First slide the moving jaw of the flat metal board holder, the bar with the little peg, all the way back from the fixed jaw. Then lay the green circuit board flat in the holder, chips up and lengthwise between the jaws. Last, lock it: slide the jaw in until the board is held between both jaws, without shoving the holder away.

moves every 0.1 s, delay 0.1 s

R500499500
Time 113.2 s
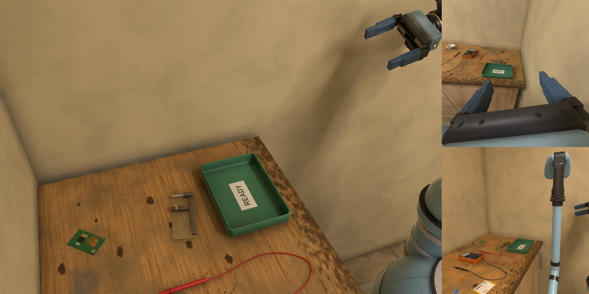C541 R594614472408528473465470589094e674540396

R496499497500498499500
R489498492501496497500
R478498486502493494500
R468498480503491490500
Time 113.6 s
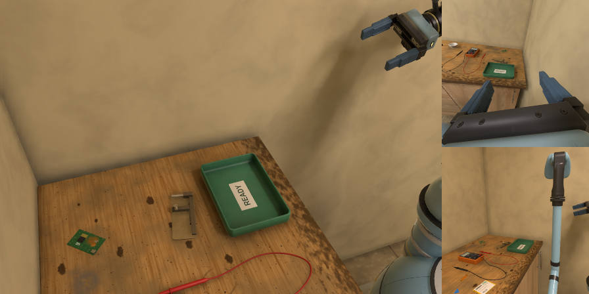C541 R591614470410531470461470587094e674540396

R459500476504490488500
R455501472506491487500
R453503472507494486500
R453504472507497486500
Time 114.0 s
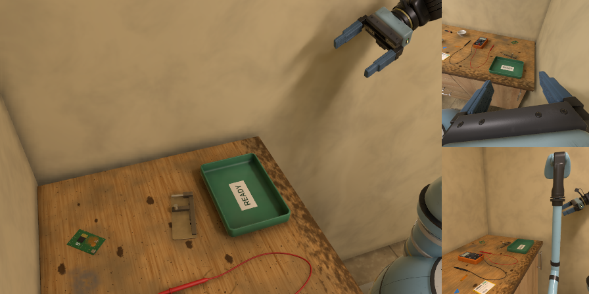C541 R573615460422549461444473579094e674540397

R453507473507500487500
R453509474507503489500
R453511473508506491500
R453514474508507493500
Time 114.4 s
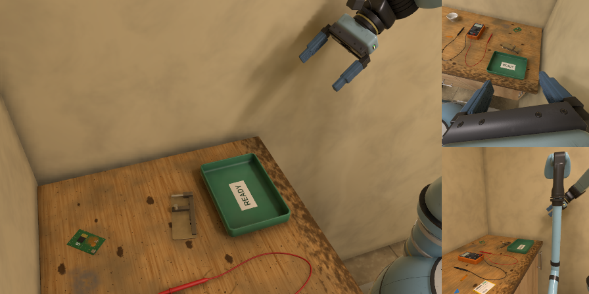C541 R553619449432566468440476577094e671539399

R453515474507509495500
R454517474505510497500
R455518473504510499500
R455521474503511500500
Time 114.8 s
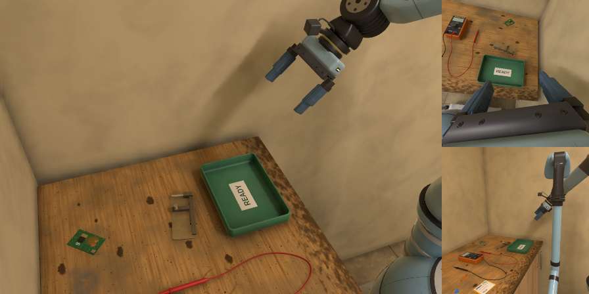C541 R533626437434573482448473581094e665538404

R455523474502511502500
R456524474500511504497
R466518479499508504500
R481510488499504503500
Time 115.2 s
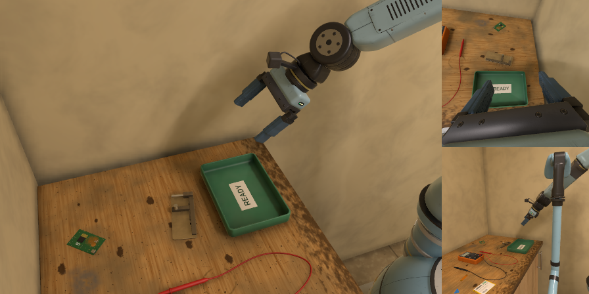C541 R515636427430572493462471588091e651536416

R491504494499502502500
R493503496499502501500
R494503496499502501500
R494503496
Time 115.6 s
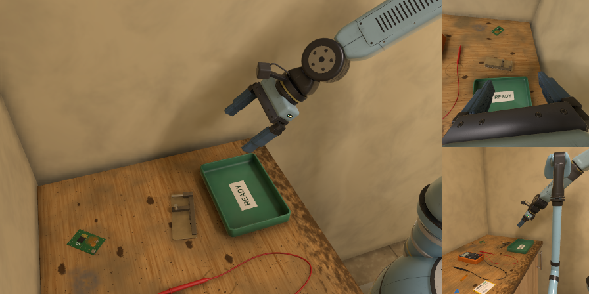C541 R510639424428570495466471589091e645536423

R493503495499501501500
R493502496499501501500
R494503496499502501500
R494503496499502501500
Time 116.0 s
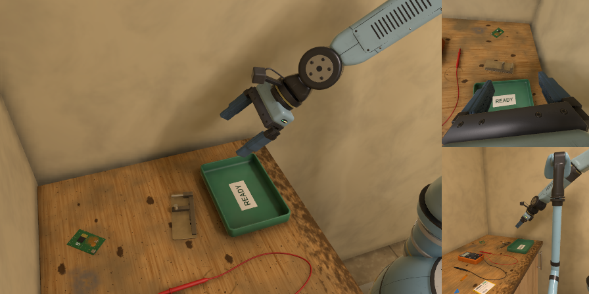C541 R508640423427569495468472590091e642536427

R493503495
R493503496499501501500
R493503495499502501500
R492504495499502501500
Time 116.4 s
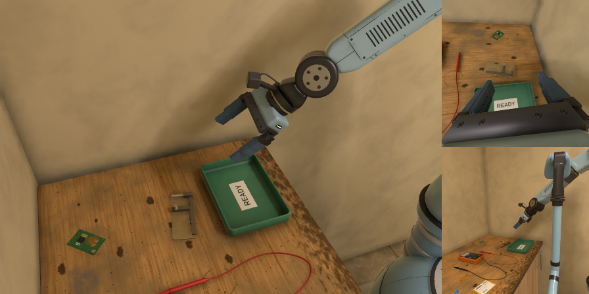C541 R505642421426567495470473591091e638537428

R487507490498502502500
R484511490497503502500e477504496
R482513489496504502500e475505496
R481512487495504503497e473506497
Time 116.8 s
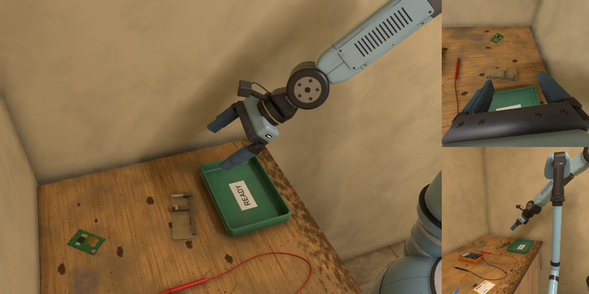C541 R499646418425566496474476593091e631538427

R475519486493505503500
R468526482489506504500
R465534481488506504500
R468533485488506504500
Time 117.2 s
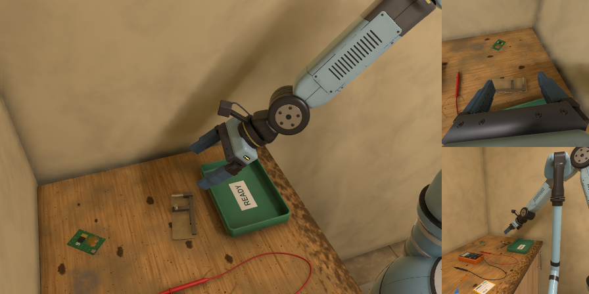C541 R487656411421561494482487598088e616542428

R477528488490505502500
R485521495492504501500e470516518
R493511497495502500497e483510515
R498504501498501500497
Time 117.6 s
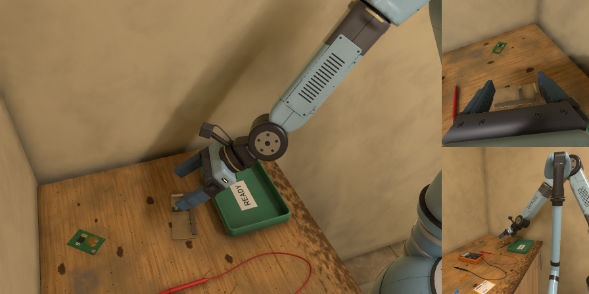C541 R478667407419558491489500599088e598550435

hold
hold
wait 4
R500498499
hold
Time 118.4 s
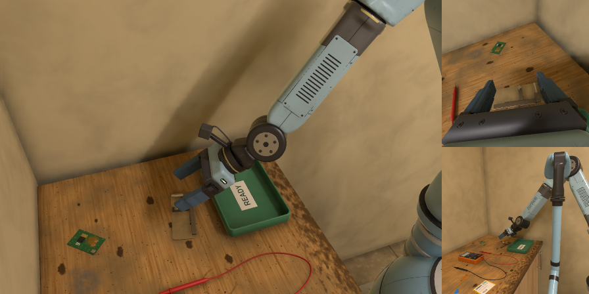C541 R478667407419558491489500599085e596551437

hold
hold
R497505500500500500460
R493512501500499500460
R490519502500499500460
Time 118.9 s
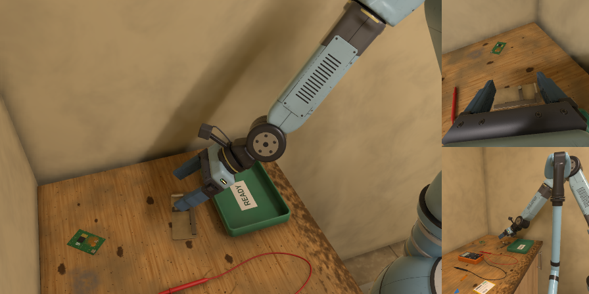C541 R478668407419558491489500599085e595551437

R490520502500500500460
R493518501500500500460
R497513501500500500460
R500507500500500500460
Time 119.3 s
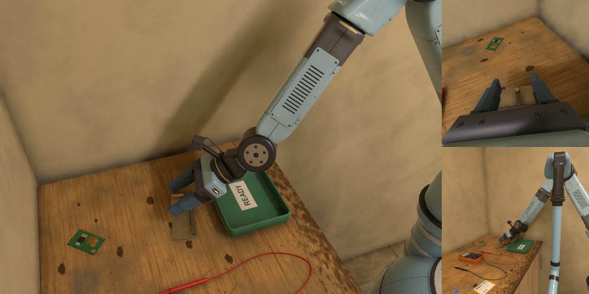C541 R474676408419558491489500599056e587557440

R500503499500500500460
R500499500500500500462
R500499500
hold
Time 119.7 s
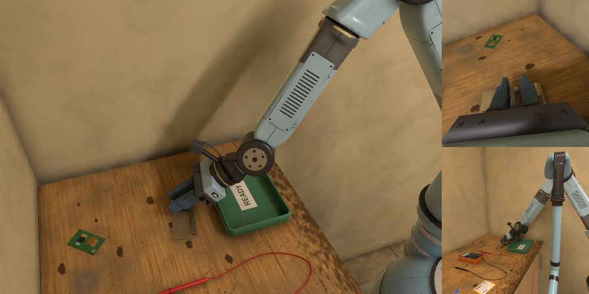C541 R473679408419558491489500599020e585558441

hold
hold
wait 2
R501502500
R501504499
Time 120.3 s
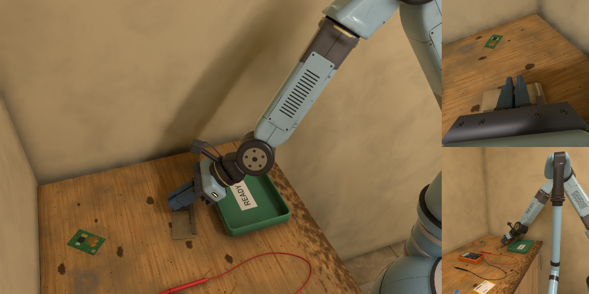C541 R474679408419558490489500599008e585558441

R501505495
R502505489
R503505481
R504505475e495501480
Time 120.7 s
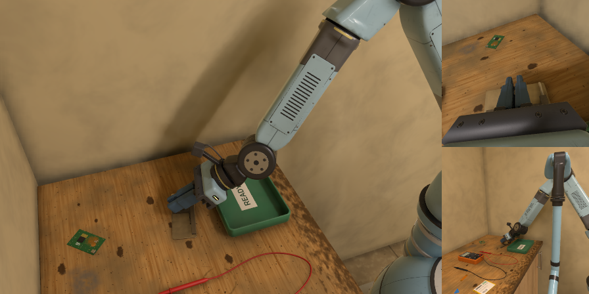C541 R474679405419557491489500599008e585558440

R504505472
R504505472
R503505477
R503505482
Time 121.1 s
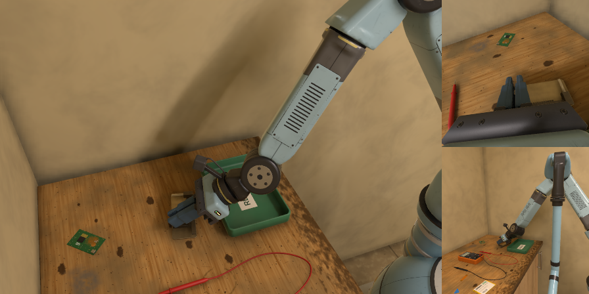C541 R475679395419557491489500599008e584558432

R502505487
R502505491
hold
R501505497500499499518
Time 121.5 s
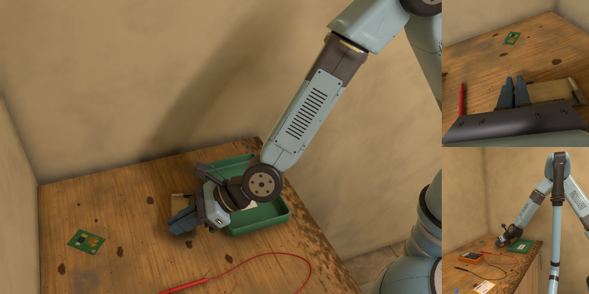C541 R475679391419557491489500599008e584558429

R501503498
R501501498
R500498499500500499500
hold
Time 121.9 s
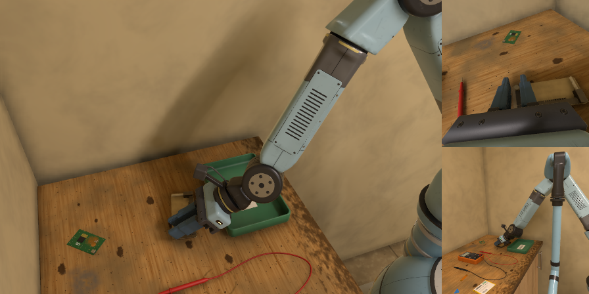C541 R476679390419558491489500599026e584558429

hold
hold
R500499500
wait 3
R498490499
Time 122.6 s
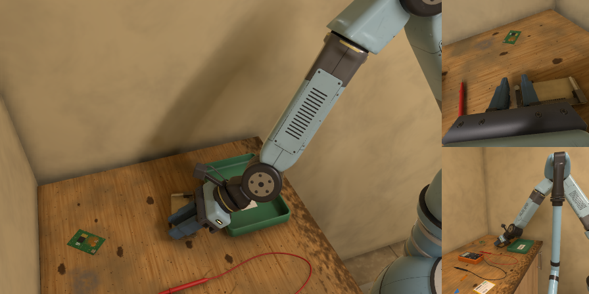C541 R476679390419558491489500599026e584558429

R495482499500499499528
R490481499501496495500
R484487500502493491540
R481493499503490487540
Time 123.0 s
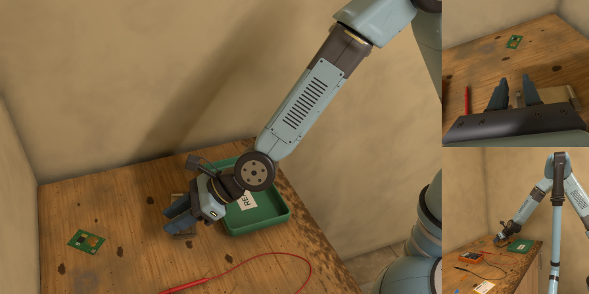C541 R473673390423562488485500599035e587556428

R481499498503489486540
R482500497503488486539
R483501499504488486500
R483500499505487487500e483513482
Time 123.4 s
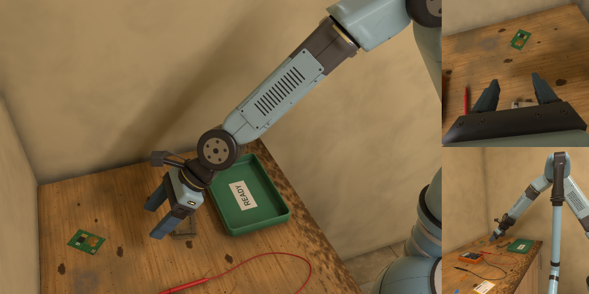C541 R464673390439577480469500595071e585557419

R482501499506486488500
R480501501505485490500
R479500499504483493500
R477500500502482496500
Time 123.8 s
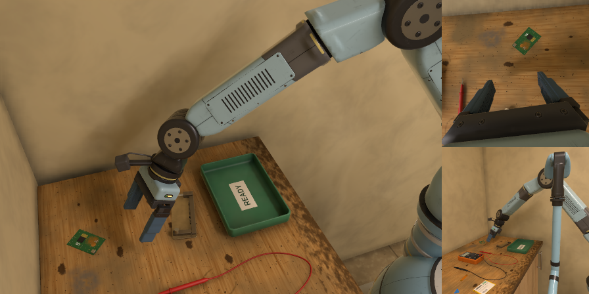C541 R457674390458587475449500586088e577563414

R476500498501482499500
R476500498498482503500
R476499497495483505500
R477500498492484507500
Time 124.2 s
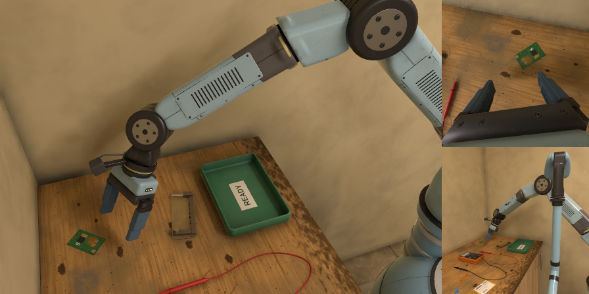C541 R447674389465587465428500570088e567572420

R478500495490485508500
R478499497488486508500
R478500496488487507500
R478500498488488507500
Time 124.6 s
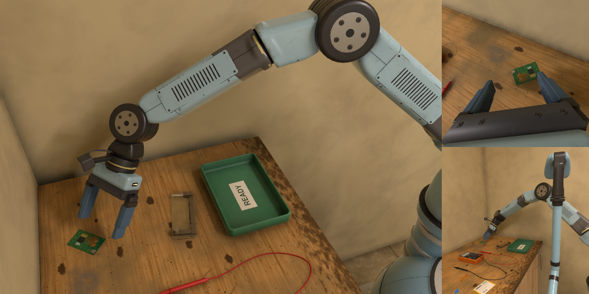C541 R437674388466577446415500553088e558582434

R480500496489490506500
R484500498491493504500
R489500498493495503500
R494499499
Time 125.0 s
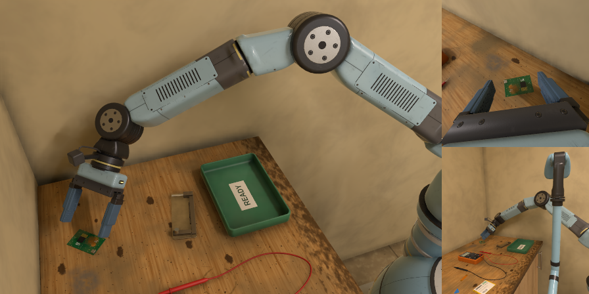C541 R429675387469566431409500541088e550595444

hold
hold
hold
R500504497
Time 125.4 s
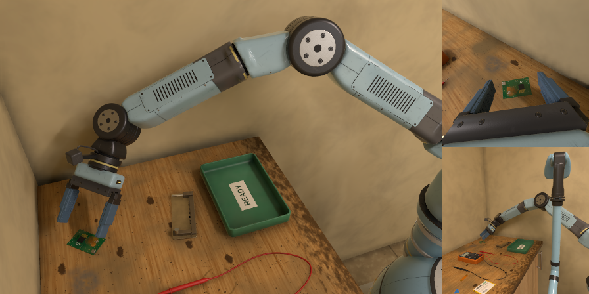C541 R428675387470564430408500540088e549598446

R500509494500500500496
R500514494
R500514495500500500495
R500513497
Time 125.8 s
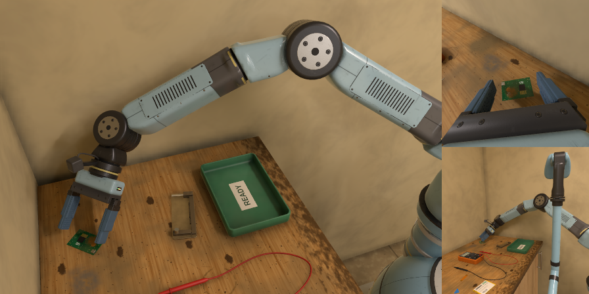C541 R428679385470564430408500540082e547600446

R500508498
R500504500
R500502499500500500472
hold
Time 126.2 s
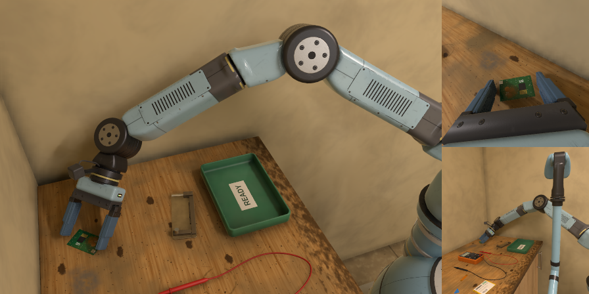C541 R428683384470564430408500540079e546602446

R500502500
hold
hold
R500493500
R502483500
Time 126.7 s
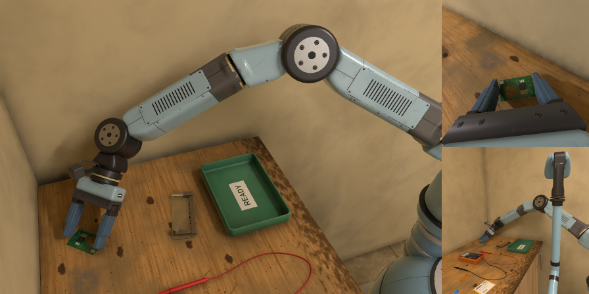C541 R428683384469564429408500540069e546602446

R509475503502504499500
R518476507503509498500
R525483510504514498500
R529494512505517498500
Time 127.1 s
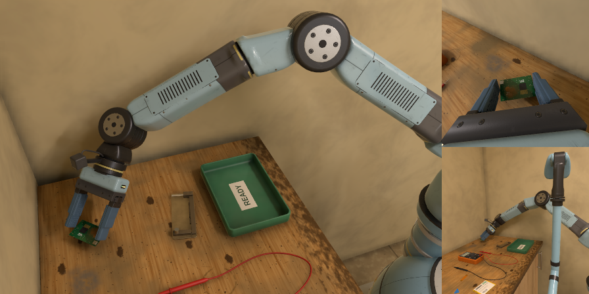C541 R432675386466566433411500545069e552593445

R529499512505518497500
R528499512504518497500
R526499511503518497500
R526499512502519498500
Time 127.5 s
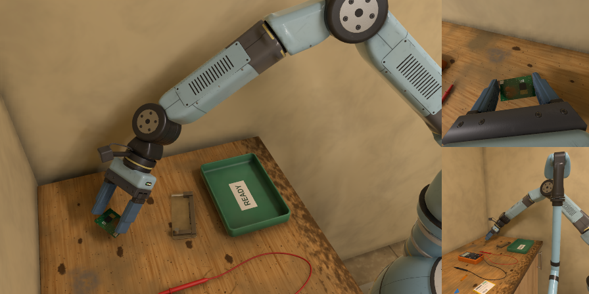C541 R443674391453571447425500566069e565576443

R526499511501519499500
R526499511501519500500
R525499511500519501500
R525499511499519502500
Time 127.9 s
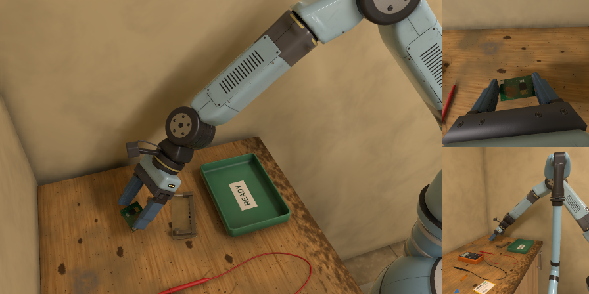C541 R454674396442572463447500585069e575565439

R526501512499518503500
R528501512499518504500
R528501512499517505500
R527500511499514505500
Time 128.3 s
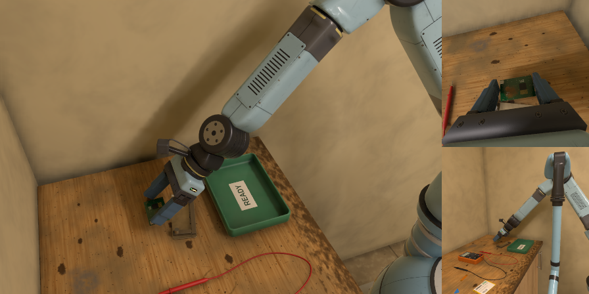C541 R465675401431569480472500596069e583561447

R522501508499510504500
R516501506499507503500
R509501503500504501500
hold
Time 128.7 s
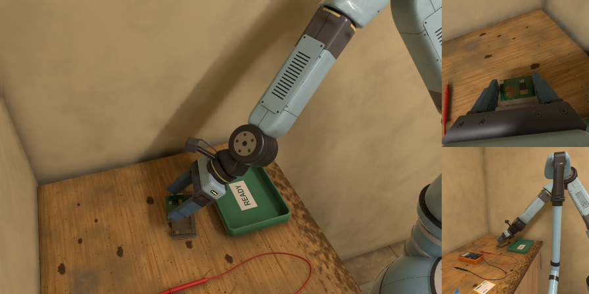C541 R475675405424564491488500599069e586561456

hold
hold
R500504499e496503500
R500510499500501500500e491507503
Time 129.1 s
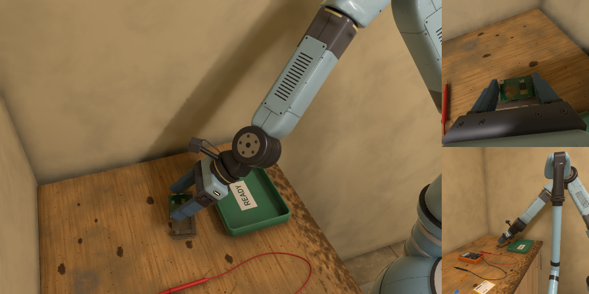C541 R476675405424565492489500599069e587561455

R500512499e490509505
R501510499e491508506
R501508499e493507505
R500507500e494506504
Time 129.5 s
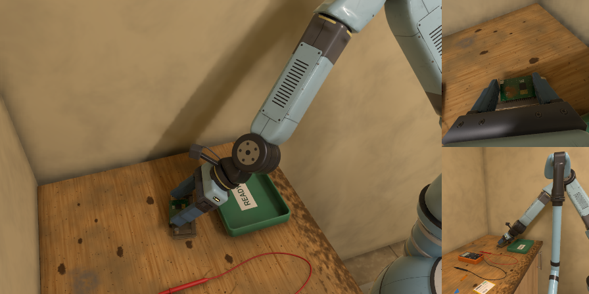C541 R476680405424565492490500599069e583564457

Re497503502
hold
hold
R500499500500500500510
R500499500500500500506
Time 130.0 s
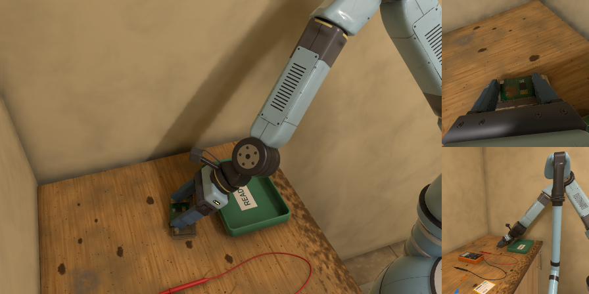C541 R476682405424565492490500599069e582565458

hold
hold
R500495499
R500489499
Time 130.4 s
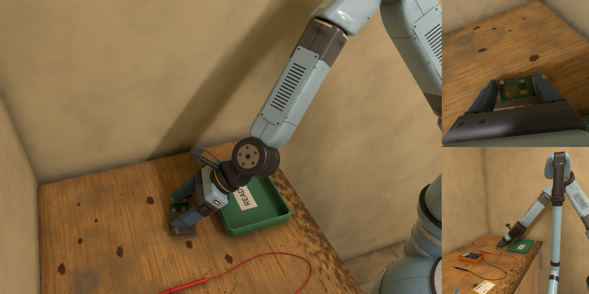C541 R476682405424565492490500599075e582565458

R501482495500500501466
R501479489
R501483480500500503468
R501490473499499505500
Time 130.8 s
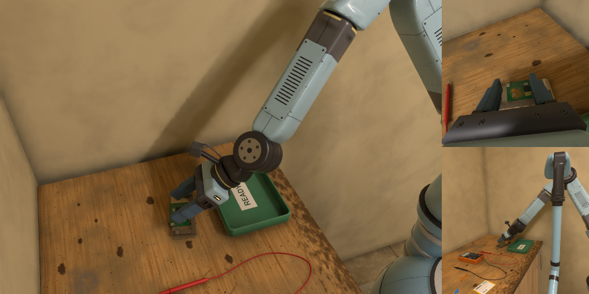C541 R476675402423564492490500599052e585561455

R501498473499499505500
R500500479500500504500
R500500486500500502500
hold
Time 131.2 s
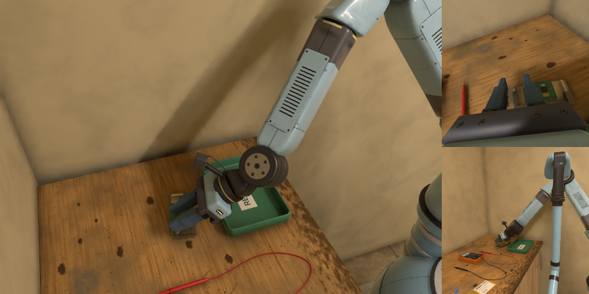C541 R476674392419559492489500599034e582563453

hold
hold
R500503500500500500488
R499507499
R498508499
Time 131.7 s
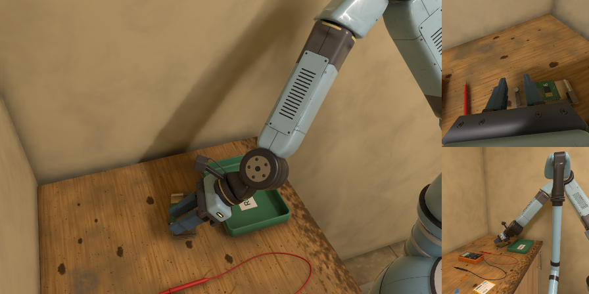C541 R476675391419558491489500599034e581564453

R499506499
R500504500
R500501500500500500478
hold
